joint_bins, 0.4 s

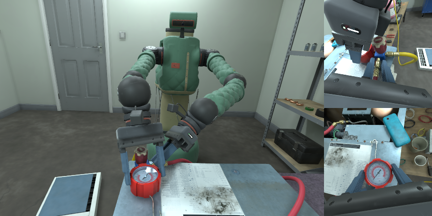R joints 76 10 -37 33 -136 70 -9, 1204 -204 37, 49 18 -85, 34 -94 -1, 75. L joints 79 4 -75 42 -83 40 -61, 1131 -176 25, 46 -68 -57, -88 -25 -41, 21. Torso joints 460. Camera 1543 -183 336, -94 3 -34, 2 100 4

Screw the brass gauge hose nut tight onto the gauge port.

128 128 128 129 128 128 128 151 133 109 144 82 156 169 119 0 128
